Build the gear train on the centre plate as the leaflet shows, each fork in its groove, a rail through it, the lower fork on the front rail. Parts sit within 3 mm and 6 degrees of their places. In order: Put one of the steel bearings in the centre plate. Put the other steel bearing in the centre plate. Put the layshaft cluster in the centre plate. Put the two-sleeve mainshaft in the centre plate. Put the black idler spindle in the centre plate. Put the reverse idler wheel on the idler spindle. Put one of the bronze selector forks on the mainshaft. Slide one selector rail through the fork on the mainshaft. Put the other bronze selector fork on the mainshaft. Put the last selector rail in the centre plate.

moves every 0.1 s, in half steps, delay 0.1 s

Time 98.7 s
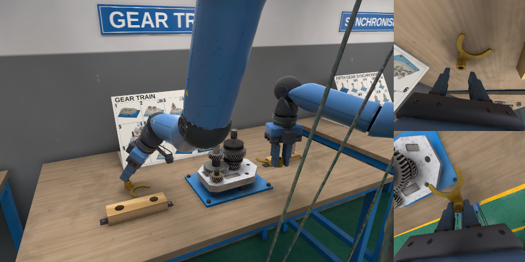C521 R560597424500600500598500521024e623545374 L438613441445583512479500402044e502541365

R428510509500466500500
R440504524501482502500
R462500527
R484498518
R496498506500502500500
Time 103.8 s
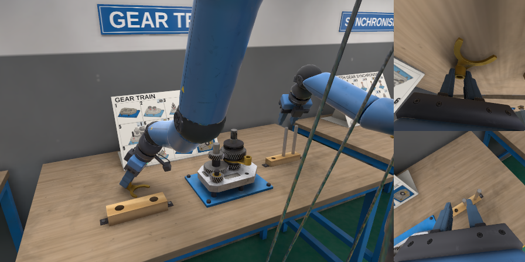C521 R584580481499581559600501501034e617545374 L436620441445583512478500402024e500539368

R504504505
R502500499
hold
hold
R501506502
R502514504
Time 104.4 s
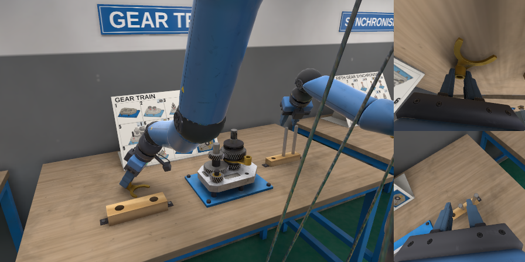C521 R586582484500580560600500499034e616545375 L435620441445583512478500402024e500539368

R501522506
R499528509
R502530510
R502530510500500500466
R501526506
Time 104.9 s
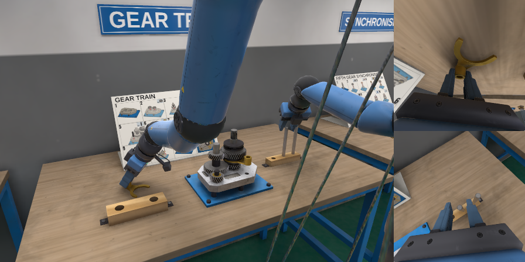C521 R586589486500580560600500499034e616545376 L435620441445583512478500402024e500539368

R500520504
R499512503
R500504500
hold
hold
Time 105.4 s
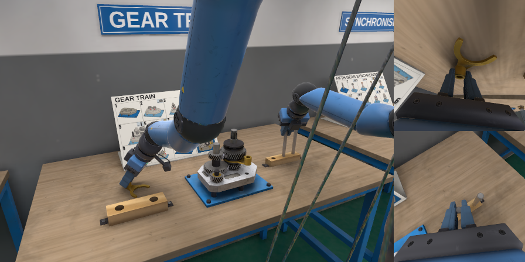C521 R586594487500580560600500499013e615545377 L435620441445583512478500402024e500539368

hold
hold
R500482500
R500462500
R498446496
R492434491500498500500
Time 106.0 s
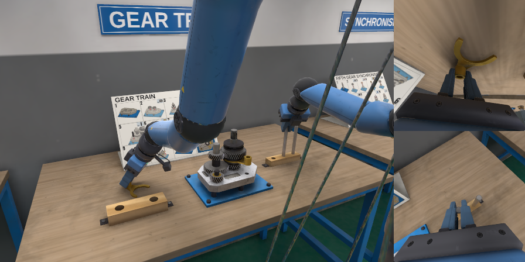C521 R586588487500580560600500499013e615545377 L435620441445583512478500402024e500539368

R472430471500494500500
R452432449500492500500
R439442435500488500500
R430452428500486500500
R426460425500484500500
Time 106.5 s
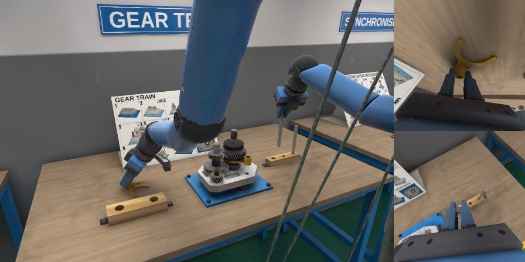C521 R574571475496580560600500507013e617545375 L435620441445583512478500402024e500539368

R426464425500482500500
R426464425498480501500
R426464425498480501500
R426464423500480500500
R426468423501478502500
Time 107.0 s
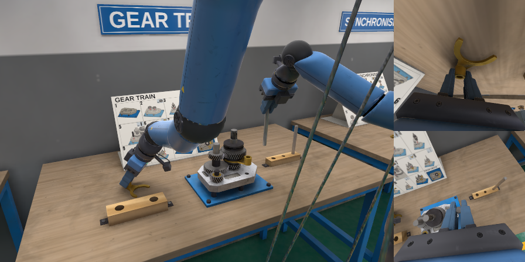C521 R554560454486580558597500524013e621545375 L435620441445583512478500402024e500539368

R430482428499478503500
R437498436498480501500
R458516457500486500500
R478528479
R494522492
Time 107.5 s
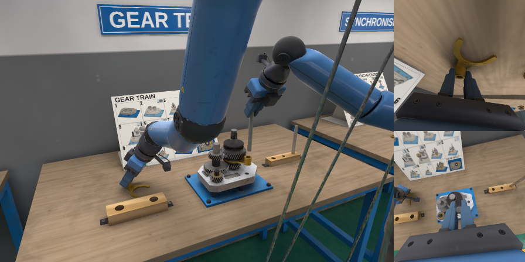C521 R539559438476580556592500539013e620545379 L435620441445583512478500402024e500539368

hold
hold
hold
R498500501
R496502502
R497504503
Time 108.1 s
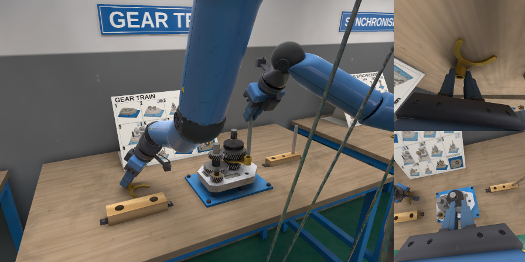C521 R538561438476580555592500540013e621545379 L436620441445583512478500402024e500539368

R499506503
R500508500
R501510497
R501508497
R502512499499498498500
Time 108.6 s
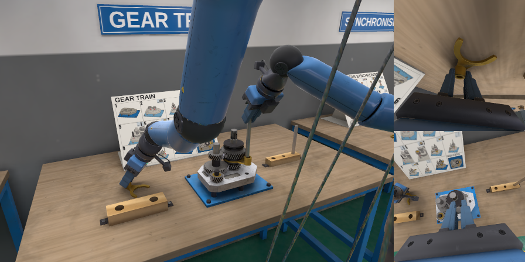C521 R538563438476580556592500540013e621545379 L436620441445583512478500402024e500539368

R500516500
R500500500500500500500
hold
hold
hold
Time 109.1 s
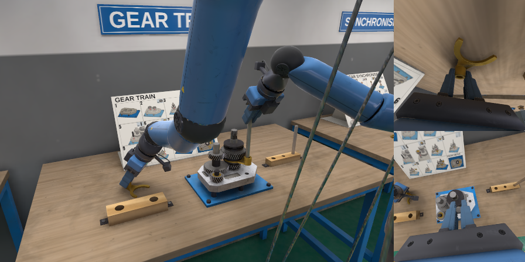C521 R538564438476579556592500540013e622545378 L435620441445583512478500402024e500539368

R500496500500500500500
hold
hold
R500496500 L500500500
R500492500
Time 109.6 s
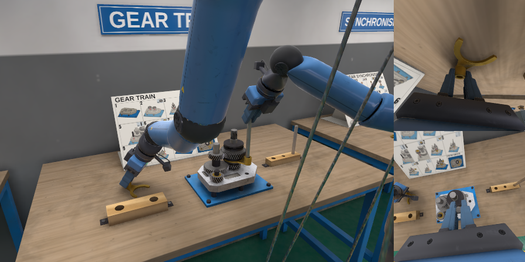C521 R538563438476580555592500540013e621545379 L435620441445583512478500402024e500539368

R502490499
R502490499
R500492500
hold
hold
